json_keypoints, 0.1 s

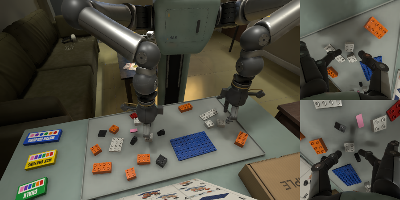R 540 -201 64, -2 0 -100, -99 13 2, 43, tips 0 -31 145, 23 96 135, 0 29 147, -23 98 133. L 489 134 78, -2 0 -100, 98 -21 -2, 43, tips 0 31 145, 23 -102 129, 0 -30 147, -23 -99 132. Base. Camera 937 -195 560, -76 1 -65, 4 100 -3
{"right": {"points": [542.8, -202.0, 184.2, 571.4, -205.4, 63.6, 509.1, -197.6, 64.9], "thumb": [0.0, -31.1, 144.7], "index": [23.0, 96.0, 134.8], "middle": [0.0, 29.4, 146.8], "ring": [-23.0, 97.9, 133.3]}, "left": {"points": [492.1, 134.0, 198.3, 519.9, 127.7, 77.5, 458.4, 141.2, 79.1], "thumb": [0.0, 31.1, 144.6], "index": [23.0, -102.4, 129.3], "middle": [0.0, -29.5, 146.8], "ring": [-23.0, -98.9, 132.5]}, "base": [0.0, 0.0, 0.000]}

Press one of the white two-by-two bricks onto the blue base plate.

{"right": {"points": [542.7, -201.5, 183.8, 571.4, -205.0, 63.1, 508.9, -197.3, 64.5], "thumb": [0.0, -31.3, 144.6], "index": [23.0, 99.9, 131.3], "middle": [0.0, 29.5, 146.8], "ring": [-23.0, 102.5, 128.6]}, "left": {"points": [492.0, 133.8, 198.3, 520.3, 127.4, 77.5, 458.0, 141.1, 79.1], "thumb": [0.0, 31.6, 144.7], "index": [23.0, -102.3, 129.4], "middle": [0.0, -30.2, 146.7], "ring": [-23.0, -103.7, 127.8]}, "base": [-0.1, 0.0, 0.000]}
